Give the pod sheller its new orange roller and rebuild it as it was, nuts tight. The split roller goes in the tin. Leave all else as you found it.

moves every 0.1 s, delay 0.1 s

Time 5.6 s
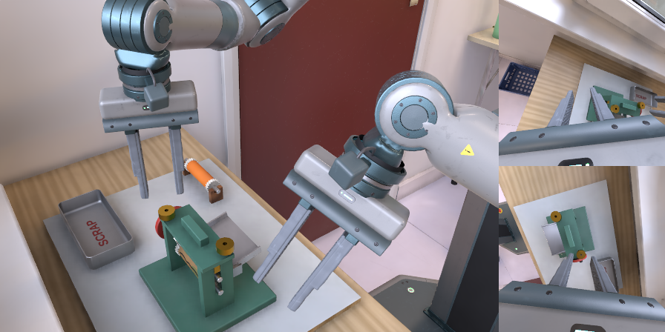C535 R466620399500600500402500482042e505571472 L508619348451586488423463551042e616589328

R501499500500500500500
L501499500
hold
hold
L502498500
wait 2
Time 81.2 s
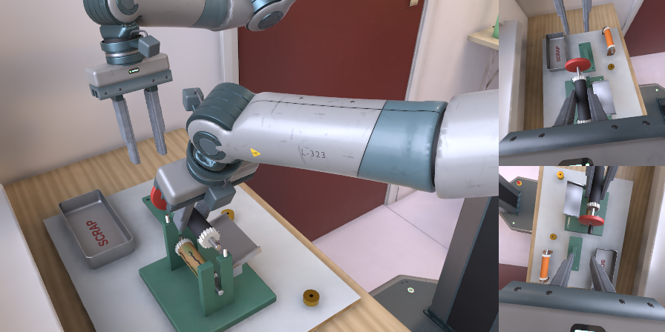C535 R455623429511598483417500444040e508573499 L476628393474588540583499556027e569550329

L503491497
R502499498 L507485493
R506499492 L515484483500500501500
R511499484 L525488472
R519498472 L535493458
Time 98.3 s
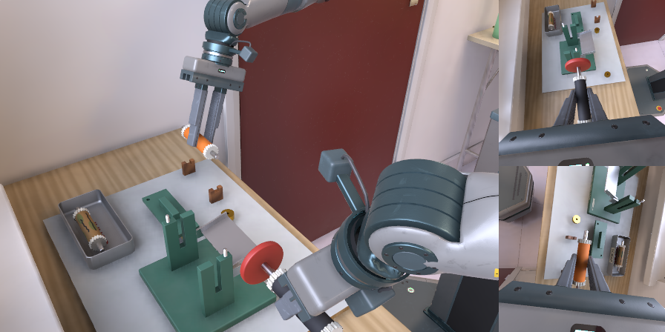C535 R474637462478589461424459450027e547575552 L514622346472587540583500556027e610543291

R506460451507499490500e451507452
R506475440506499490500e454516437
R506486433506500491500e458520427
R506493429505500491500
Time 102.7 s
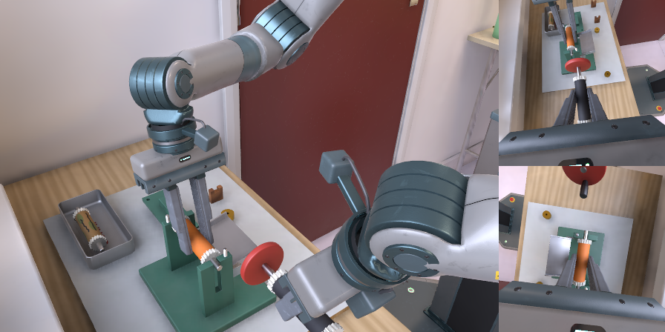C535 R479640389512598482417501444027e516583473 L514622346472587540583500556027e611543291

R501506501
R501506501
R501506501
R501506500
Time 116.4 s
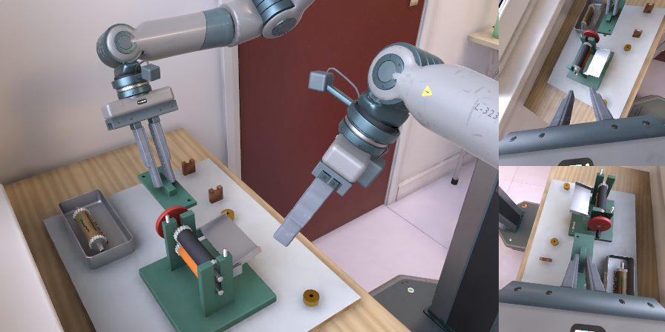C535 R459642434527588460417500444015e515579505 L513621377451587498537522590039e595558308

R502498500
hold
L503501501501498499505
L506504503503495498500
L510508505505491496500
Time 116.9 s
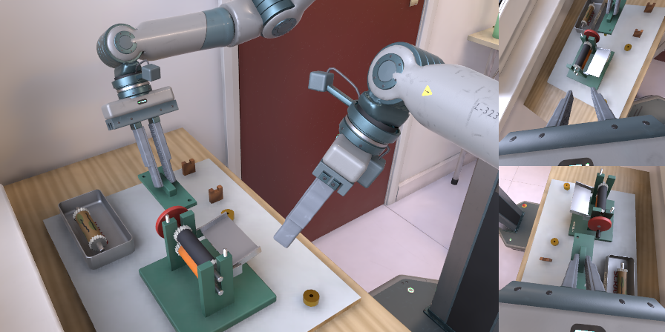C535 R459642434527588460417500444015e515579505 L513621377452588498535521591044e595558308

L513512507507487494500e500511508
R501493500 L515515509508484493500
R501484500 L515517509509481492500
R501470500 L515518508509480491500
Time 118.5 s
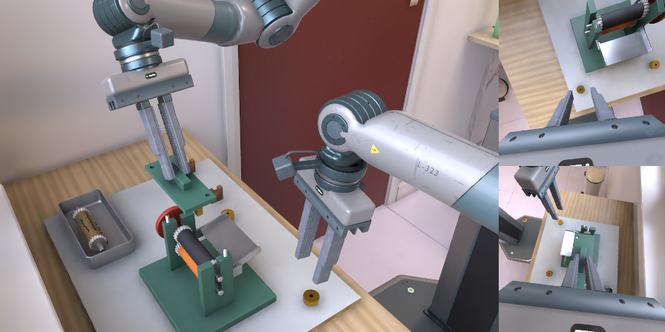C535 R472617404527588461417500444015e512579491 L524647383488599500455495589044e597577326

R520510458 L504524500502479492500
R514517472 L503520500501481493500
R508521485 L504516501500485494500
R504518494 L503510500500490496500
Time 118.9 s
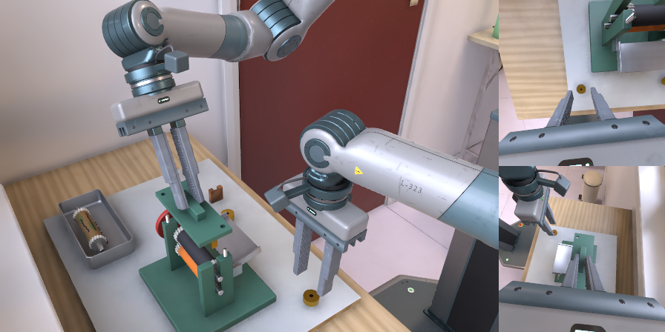C535 R478621390527588460417500444015e514582480 L525655383497600500436498577044e596581332

R502511498 L502506500
hold
L501500500500499500500
hold
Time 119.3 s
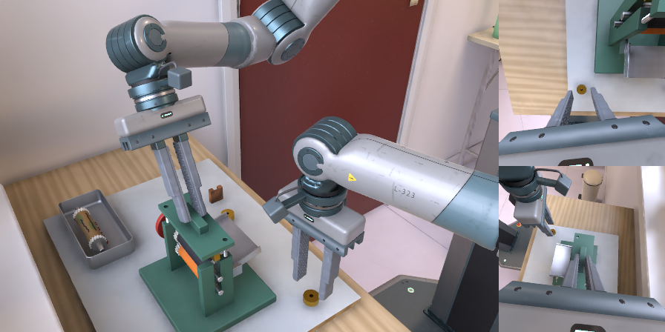C535 R479625389527588460417500444015e516583479 L525657383500600500431500573044e596583335

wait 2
R500499501
R500500502
R500502502501500500500
R500504501
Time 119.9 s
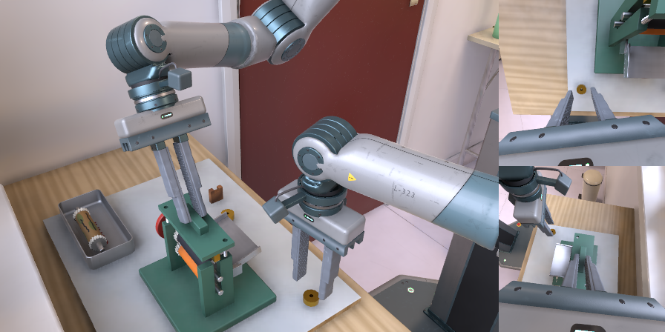C535 R478625390527588460417500444015e516583479 L525657383500600500431500572044e596583335

R501505501
R501505500
R502505500
R502505500
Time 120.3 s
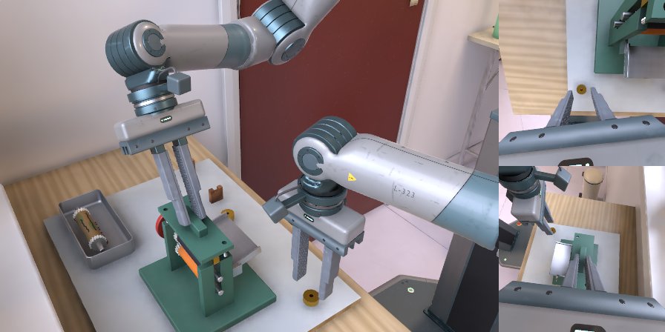C535 R478627390527588461417500444015e516583479 L525657383500600500431500573044e596583335

R502505500
R501505500
R501505500
R501505500
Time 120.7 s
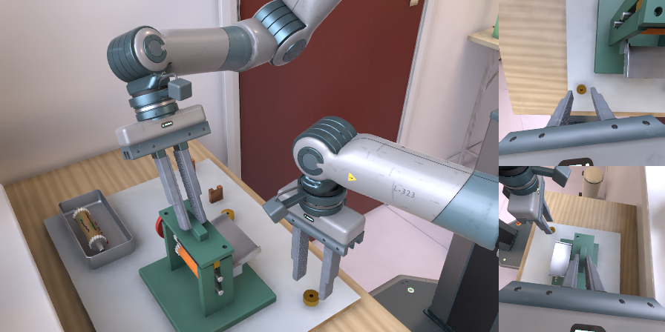C535 R478629390527588461417500444015e516584479 L525657383500600500431500573044e596583335

R502505500
R502504500
hold
R501501500
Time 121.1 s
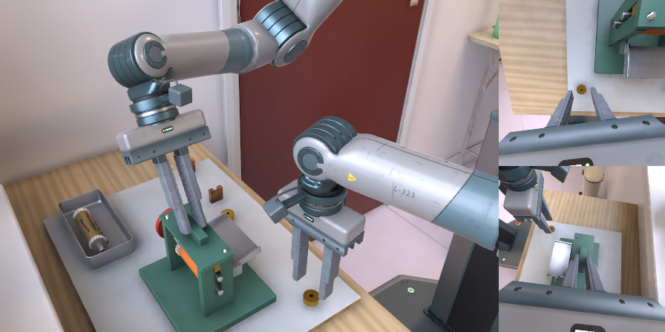C535 R478631390527588461417500444015e517584479 L525657383500600500431500573044e596583335

hold
hold
hold
R501500500500500500521 L501506499500500500495
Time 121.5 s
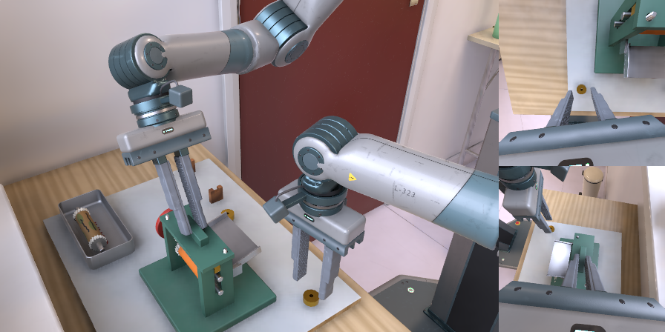C535 R478632390527588460417500444015e517584479 L525657383500600500431500573044e596582335

L501513499
L502519499
R502498500 L502521499e499502505
R502490500 L501518500500500500500
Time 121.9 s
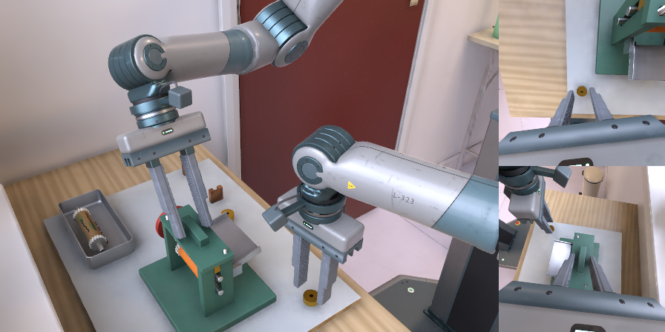C535 R478632390527588460417500444036e517584479 L525661382500600500431500572039e596583336

R502481501 L501514500
R501471503501499501500e489491502 L501508500
R503467507501497502508 L501504500500500500483
R505472516501494504500
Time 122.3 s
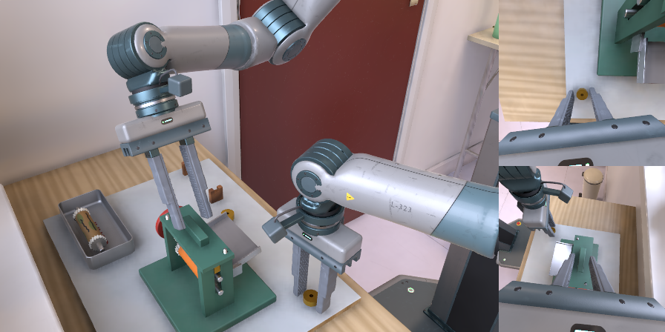C535 R478625391526588461417500443038e515582480 L526666382500600500431500572038e596584337

R508481526501490507500
R511491538502485509500 L501499500
R513499546502482511500 L501498500
R514503551503480511500 L501493500
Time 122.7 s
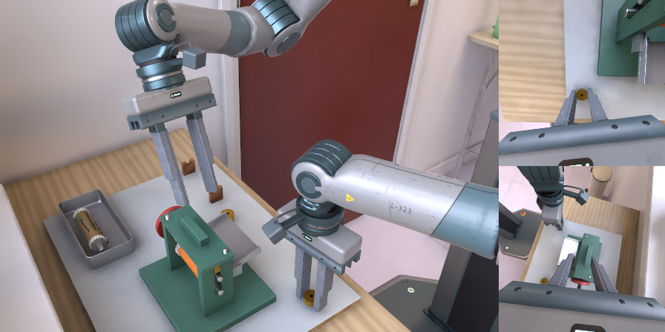C535 R480621399524591465424494435044e514582486 L526666382500600500431500573027e596584337

R514504552503480512500 L501485500500498500500
R514505552504479511500 L501475500500493500500
R514506551504479511500 L501468499500488500500
R514508548505478511500 L501464499500484500500
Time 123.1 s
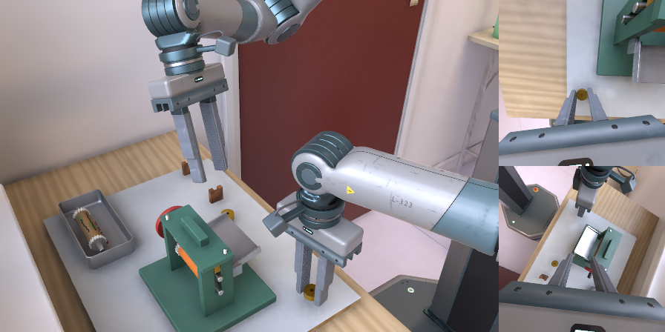C535 R485623417518595474444487418044e516580505 L525660383500600500427500568027e596583336

R513512544505478510500 L501465499500484500500
R511518538505478510500 L501470499500486500500
R508524532505478509500 L501477500500489500500
R506530525506478509500 L502486500
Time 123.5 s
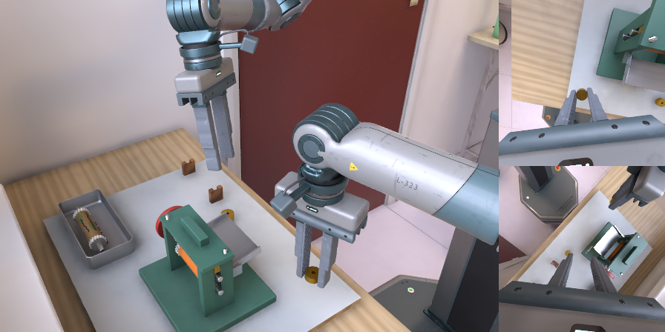C535 R488628430512598482467487406044e518578516 L525650382500600500417500556027e596583335

R504536519506478508500 L502492500
R503542512507478508500
R501547507507478508500
R501548504507479507500 L501499499
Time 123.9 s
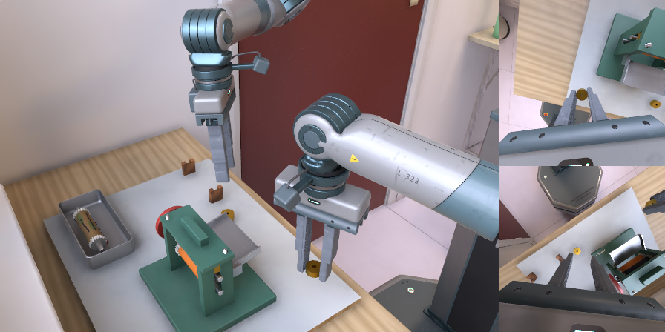C535 R489641435507599492492492401044e519578518 L526648382500600500416500553027e596583335

R500547503507480507500
R501539502506483505500
R501530501504487504500
R501517500502492503500
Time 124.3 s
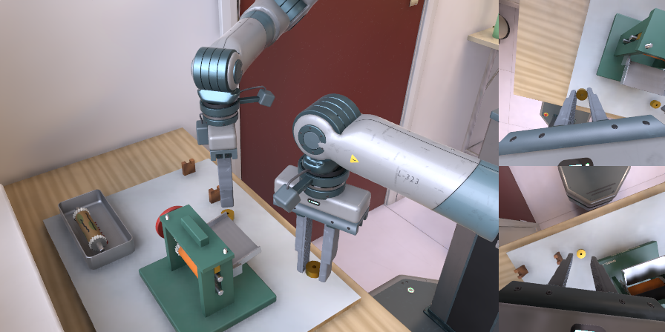C535 R489655436502600499512499401044e520581515 L525648382500600500416500554027e596583335

R500508500501496502500
R501502500
hold
hold
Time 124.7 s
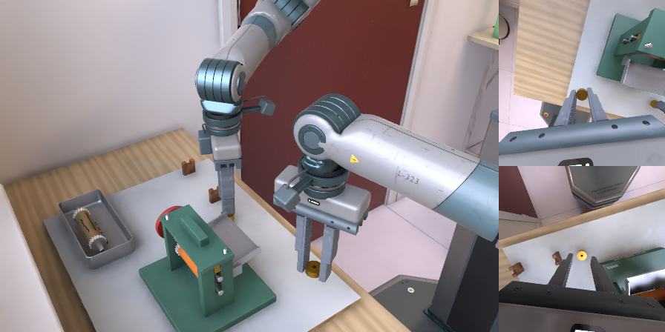C535 R488657436500600500516500401044e521581514 L525648382500600500416500554027e596583335

hold
hold
L501499500
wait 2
R501505500500500500495 L501491500500496500500
R501512500 L501482500500491500500e496496498
R502518500 L501469500500485500500
R502520500 L501460500500481500500
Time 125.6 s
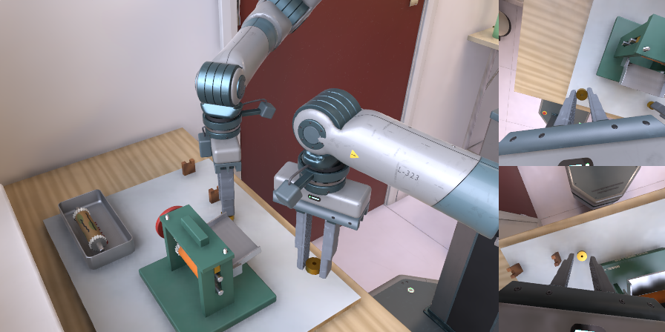C535 R488659436500600500516500401039e521582514 L525645382500600500413500549027e596583335

R502518500 L499456499500478500500e490492499
R502514500 L496456500500477500500e484485494
R501508500 L491460499500476500500e478478492
R501504500500500500483 L485465499500476500500e475475492
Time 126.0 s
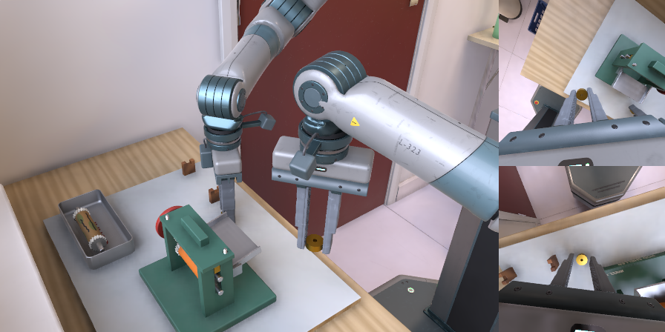C535 R489665436500600500516500401039e523583513 L524632382500600500404500527027e594580334

L479472499500476500500e473474495
L472478498500476500500e471474499
L465484497500476500500e471478507
R501498500 L459490496500476500500e472483515
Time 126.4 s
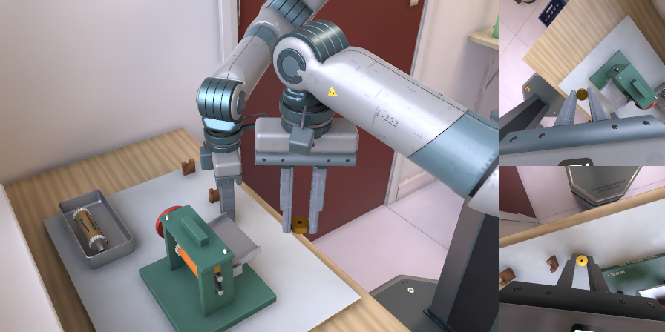C535 R489666436501600500516500401027e523584513 L517624382500600500400500501027e585573332

R501490500 L455494497500476501500e472486522
R501480500500498501500 L453497497500475501500e472486526
R501470499500492502500 L453499497500475501500
R501466500499485503500 L456502496500476501500
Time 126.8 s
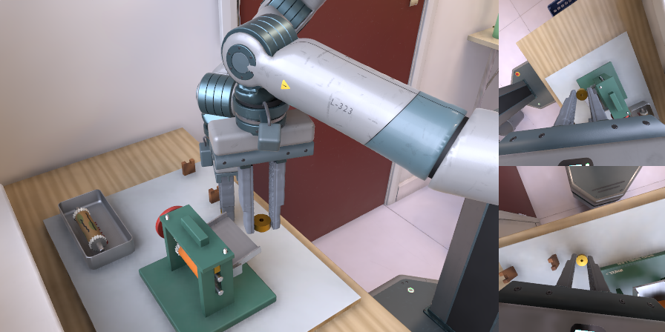C535 R488662436500600500517500401027e522583513 L502622381501600500404501474027e576567338

R501468499499479504500 L465508497500478501500
R500472499499476504500 L476514497499481502500
R500475499500475504500 L488518499499486502500
R500478499500476504500 L496519499499491501500
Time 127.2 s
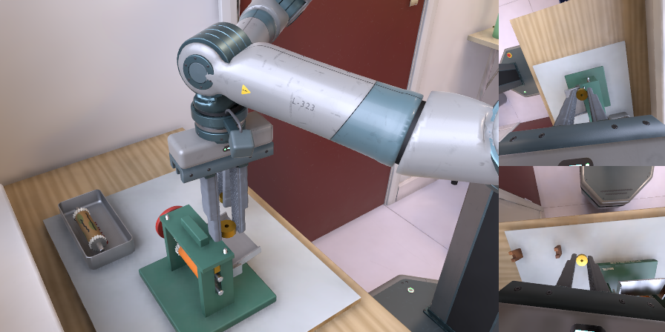C535 R488652436496600498541500409027e518578517 L491626380500600500413500450027e569564347

R501484500500482503500 L500513500500495501500
hold
R501496500
hold
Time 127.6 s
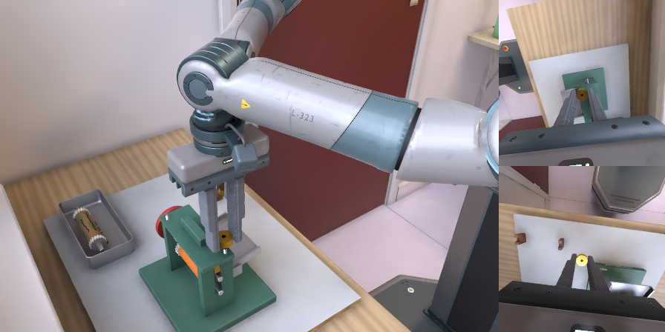C535 R488648436493600497555501416027e516575519 L490629380500600500416500446027e570566349

hold
hold
R501492500500492502500 L502500498
R501486500500484504500 L503501497
R500481500501478506500 L503503497
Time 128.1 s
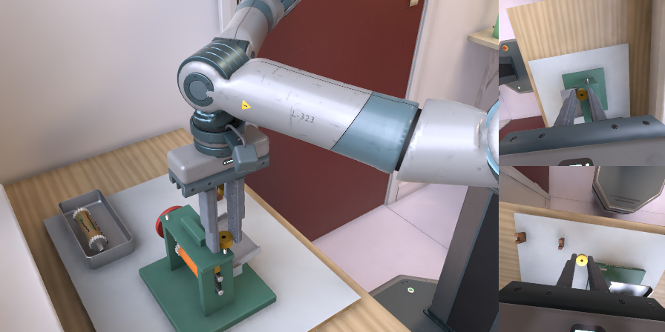C535 R488648436493600497556502417027e516575519 L490629380500600500416500446027e570566349

R500479499501476506500 L502503499
R499479499501475506500 L502504500
R498479499502475505500 L501503500500504500500
R497481499502474505500 L501502500500523500500
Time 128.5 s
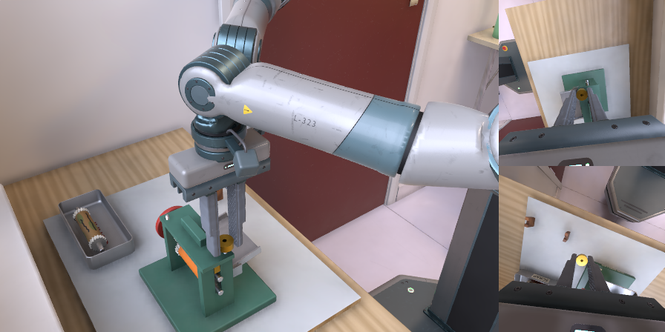C535 R487642436488599496575506434027e513571522 L491631380500600500416500446027e570566349

R495481499502475505500 L501500500500546500500
R494483499503475506500e487483504 L501500500500563500500
R493483498503475506500 L501500500500571500500
R492484498503475506500 L501500499500574500500
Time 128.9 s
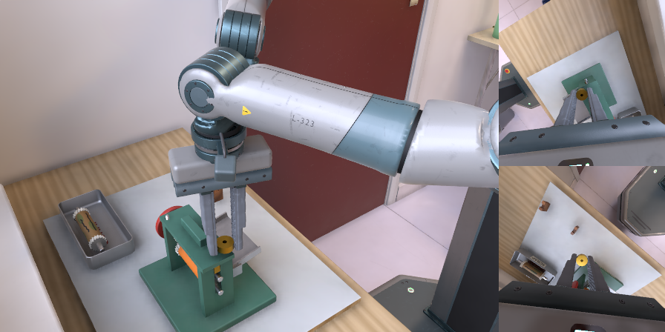C535 R486637436483598494590512457027e510566523 L491631380500600500402500481027e570564347

R491485498503475506500 L502500499500576500500
R490486499503475506500 L502500499500576500500
R489486499504475507500 L502500499500576500500e492482490
R488487498504475507500 L502500499500576500500
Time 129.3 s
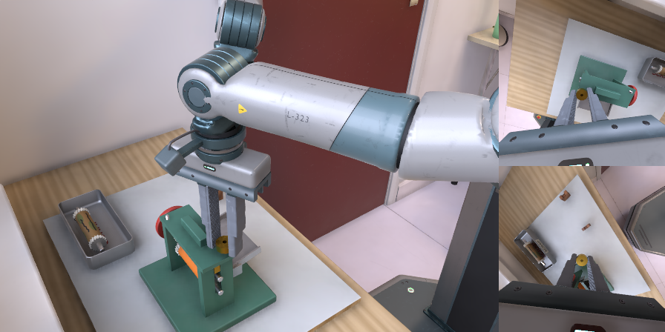C535 R483632435479597492597520484027e506561525 L491631380500600500419500559027e568560343

R487487497505475507500 L501500499500576500500
R487488498505475507500 L501500499500576500500
R486488498505476507500 L501500499500576500500e493483495
R485490498505476508500 L501500499500576500500
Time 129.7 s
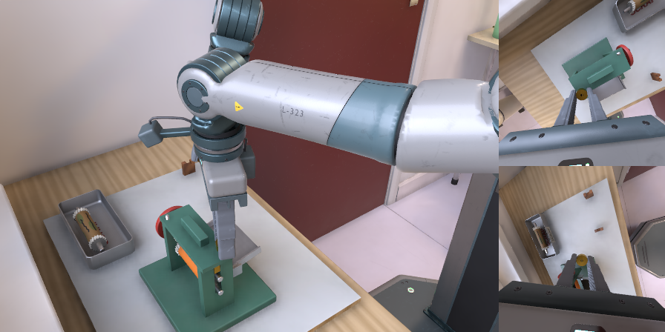C535 R478628435474596490595527512027e504556525 L491631380500600500490500599027e565554340

R484490497506476508500 L501500499500576500500
R483491497506476508500 L501500499500576500500
R483491497506476508500 L501500499500576500500e494486498
R482491498507476508500 L501500499500576501500
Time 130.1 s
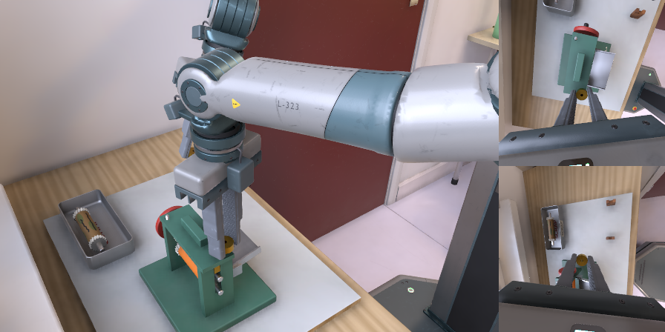C535 R473626434469594489586533539027e502553526 L491631380500600500567500574027e564550338

R482492498507476508500 L502500499500576500500
R481492497507476508500 L502500499500576500500
R481493497508476508500 L502500499500576500500e494487500
R481492497508477508500 L502500499500576500500
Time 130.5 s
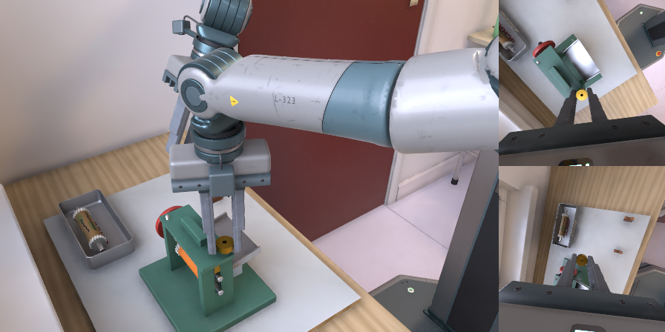C535 R467623434464593487570536562027e500549526 L491632380500600500600500501027e562545337

R481493497508477508500 L502500499500576500500
R480493497508477508500 L502500499500576500500
R480493497508477509500 L502500499500576500500
R480493497509477509500 L502500499500576500500e495491502
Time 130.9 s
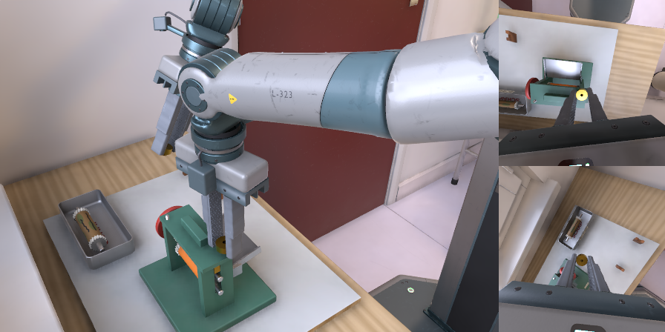C535 R460622433460591485548534581027e498545525 L491632380500600500568500426027e561542336

R481493498509478509500 L502500499500572500500
R487494498507484506500 L502500499500553500500
R493496499
hold
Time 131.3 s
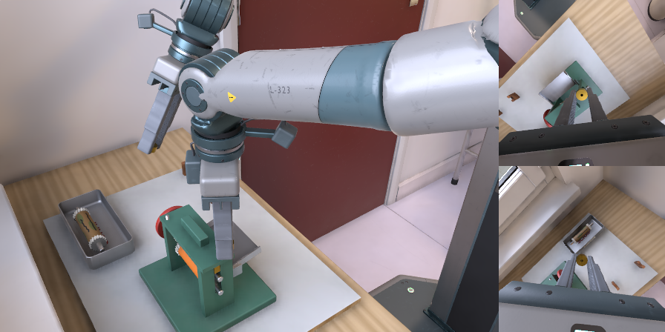C535 R454620432456588483523529593027e496542525 L491632380500600500492500400027e560539336

hold
hold
hold
R499498499501497502500 L502500499500488500510
